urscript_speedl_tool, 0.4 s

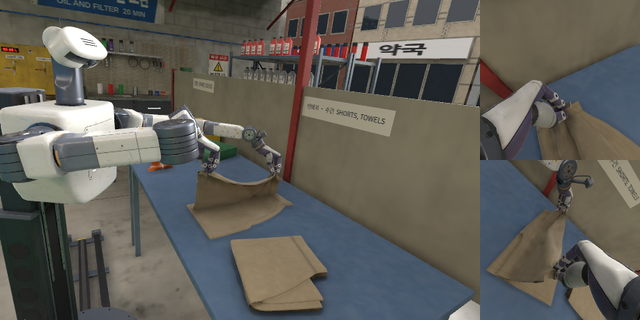R -96 361 996, 3 100 -6, 87 0 49, 0, tips 14 38 125, 21 51 126, 2 49 126, -13 47 122, -27 49 110. L 203 439 1223, 16 89 -42, -93 0 -37, 0, tips 15 -38 125, 22 -52 126, 6 -52 127, -13 -47 121, -27 -49 110. Base. Camera 580, 2 30 95, 100 -8 0

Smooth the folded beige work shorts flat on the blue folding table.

speedl(in_tool([0.092, 0.003, -0.065, 0.00, 0.04, 0.00]), a=5) # right
rq_move(254) # right
set_thumb([0.000, 0.000, 0.000]) # right
set_index([0.000, 0.000, 0.000]) # right
set_middle([0.000, 0.000, 0.000]) # right
set_ring([0.000, 0.000, 0.000]) # right
set_little([0.000, 0.000, 0.000]) # right
speedl(in_tool([-0.042, 0.010, -0.060, 0.01, 0.22, 0.01]), a=5) # left
rq_move(255) # left
set_thumb([0.000, 0.000, 0.000]) # left
set_index([0.000, 0.000, 0.000]) # left
set_middle([0.000, 0.000, 0.000]) # left
set_ring([0.000, 0.000, 0.000]) # left
set_little([0.000, 0.000, 0.000]) # left
set_base([0.000, 0.000, 0.000])
